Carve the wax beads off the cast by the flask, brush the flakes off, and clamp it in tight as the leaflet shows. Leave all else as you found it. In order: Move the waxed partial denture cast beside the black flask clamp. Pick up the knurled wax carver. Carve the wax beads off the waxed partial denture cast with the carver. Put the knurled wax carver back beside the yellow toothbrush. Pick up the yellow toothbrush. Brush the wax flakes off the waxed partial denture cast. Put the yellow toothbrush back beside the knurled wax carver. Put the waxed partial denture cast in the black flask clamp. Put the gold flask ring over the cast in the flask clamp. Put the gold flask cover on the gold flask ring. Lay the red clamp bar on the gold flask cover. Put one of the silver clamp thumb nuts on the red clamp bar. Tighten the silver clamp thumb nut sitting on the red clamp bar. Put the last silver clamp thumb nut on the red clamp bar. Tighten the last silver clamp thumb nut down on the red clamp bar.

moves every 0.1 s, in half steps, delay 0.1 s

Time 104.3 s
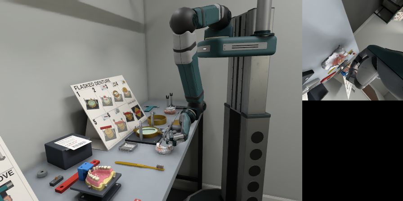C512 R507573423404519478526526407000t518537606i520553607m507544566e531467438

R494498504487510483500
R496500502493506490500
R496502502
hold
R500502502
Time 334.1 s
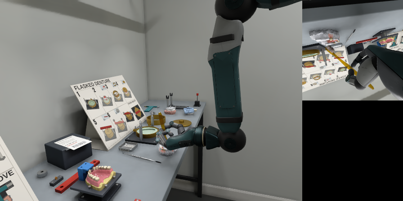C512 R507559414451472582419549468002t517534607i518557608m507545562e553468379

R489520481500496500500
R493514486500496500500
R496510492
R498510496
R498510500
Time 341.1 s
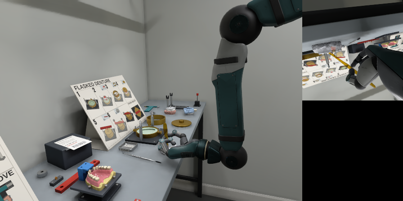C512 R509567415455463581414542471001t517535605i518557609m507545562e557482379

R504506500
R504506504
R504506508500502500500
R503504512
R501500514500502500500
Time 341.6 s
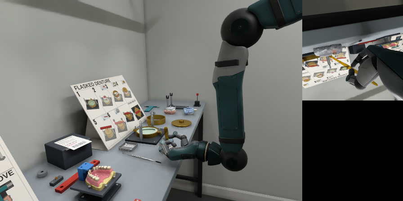C512 R510568417456463582414542473001t517535605i518557609m507545562e557483380

R501484510
R500470502
R497462488498498500500
R493466478500496500500
R495478484500496500500
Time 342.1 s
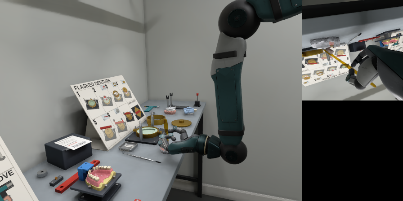C512 R509561415455464582414543471001t517535605i518557609m507545562e555476380

R498492494i503490492
hold
hold
R500510502502500500500
R498522502
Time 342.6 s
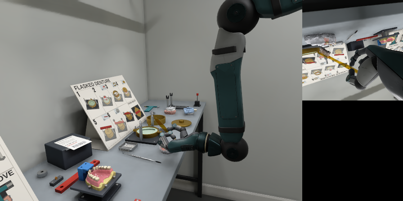C512 R509561415454464581414543471001t517535606i524556608m507545562e555476380

R498524504502500498500
R500520502502500498500
R500516502
R498512502t502503499
R500510502500500500500
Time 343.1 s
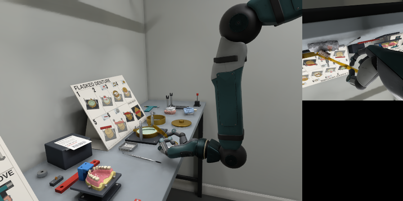C512 R509566415454463581415544472001t516535606i524556608m507545562e556481379

R500508502
R502506504
R502504504t504504498
R502504506500502500500
R502504506
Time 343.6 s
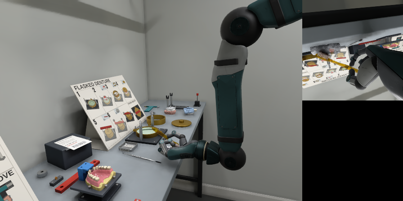C512 R509568416455463581414544473001t516535606i524556608m507545562e557482380

R502504506
R502504506
R502504506
R502500504500500500500
R502484502
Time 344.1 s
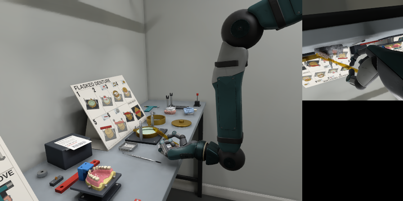C512 R510569418456463582414544474001t517535606i524556608m507545562e558483380

R500468498
R499460482500496502500
R502464466500494502500
R502476474
R501490490500498500500t504504498
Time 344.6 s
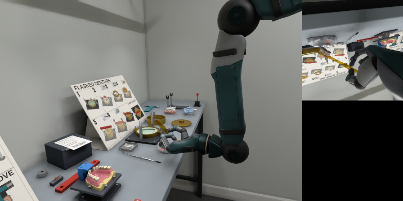C512 R510560413454463580415544471001t517535606i524556608m507545562e555475379

hold
hold
hold
hold
hold
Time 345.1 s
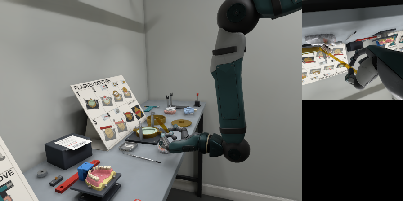C512 R510560413454463580415544471001t520534606i524556608m507545562e554475379

R500498500
R500496500
hold
hold
hold
hold
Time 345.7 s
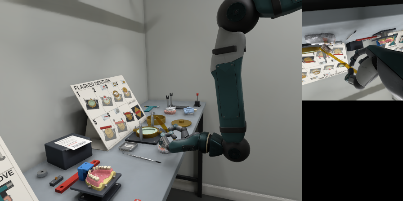C512 R510560413454463580415544471001t520534606i524556608m507545562e554474379

R500498500
hold
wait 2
R485498513502502498500
R468496526504502498500
R462500528506502496500
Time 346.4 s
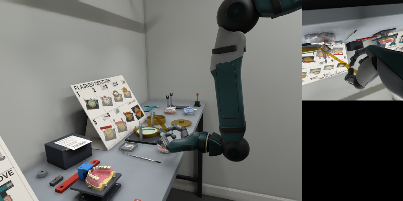C512 R507559415454462580415545472001t520534606i524556608m507545562e555474380

R463508522506500496500
R469520512508500496500
R476530507508500494500
R486532501
R494526500
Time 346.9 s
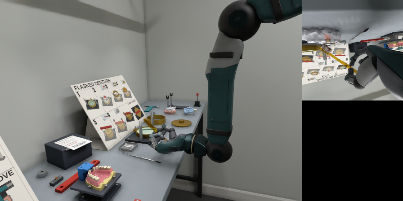C512 R499564419453458578416549476001t520534606i524556608m507545562e556481379

R500514498
hold
hold
hold
R500502498500500500500
R498504498
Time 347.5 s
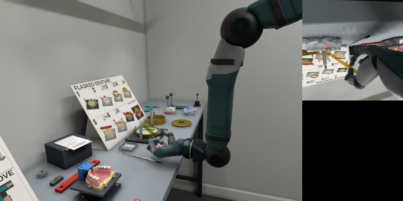C512 R499567419452459578417549475001t520534605i524556608m507545562e557483378

R500504502
R500504506
R502502508
R502500508500502500500
R502500502
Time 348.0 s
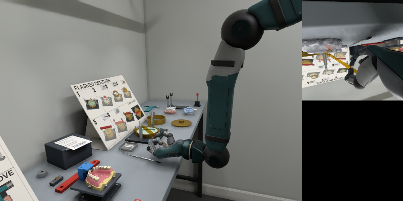C512 R499567420453458578417549476001t520534606i524556608m507545562e557484379

R500502494500500500500i497491494
hold
R500500496
hold
hold
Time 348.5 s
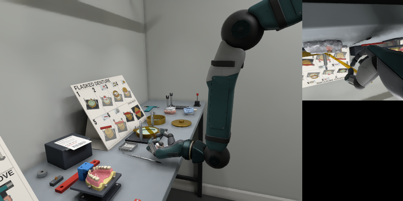C512 R499568420453458578417550476001t520534606i521556609m507545562e557484378

hold
hold
R498500498
hold
hold
R500500498498500502500
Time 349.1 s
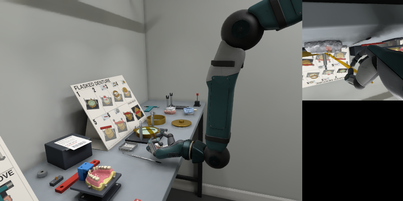C512 R499568420452458578417550476001t520534606i521556609m507545562e557484378

hold
R500500498500500500500
R500496500
R500488500
R500476500
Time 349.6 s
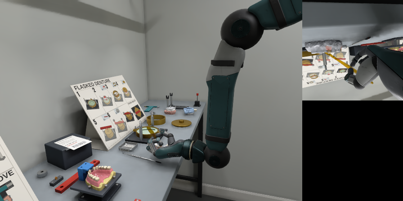C512 R499567419452459578417549475001t521534605i521556609m507545562e557483378

R498464500
R500466500
R500480500
hold
hold
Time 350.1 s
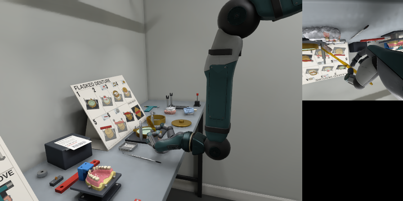C512 R498561419452459578417549475001t521534605i521556609m507545562e555476379

Rt500504499
R502500500494500504500
R504500500483500509500
R506500500479500511500
R504500498481500511500
R500502498488500507500
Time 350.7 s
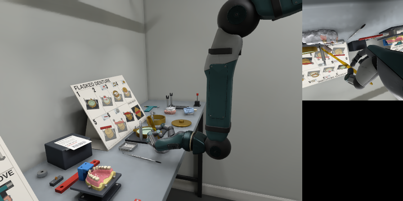C512 R499561419455465582414541470001t521534606i521556609m507545562e555476379

R494506498
R494508498500498500500
R496510498500500500500
R500510498
R502508500
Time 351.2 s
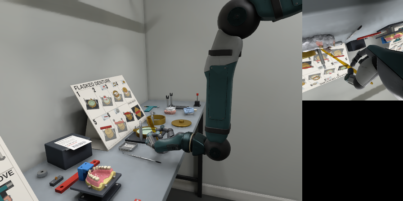C512 R499563419455467583413538468002t520534606i521556609m507545562e555478379

R502508500
R502508500
R504510500
R506508502
R506500502
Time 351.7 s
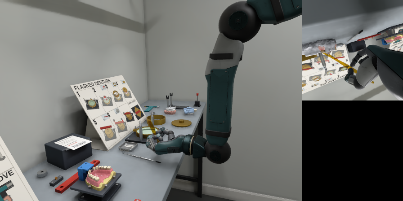C512 R499565419455467583413538468002t520534606i521556609m507545562e556480379

R504484502
R506472504500502500500
R510466509
R510472509500502500500
R506486504
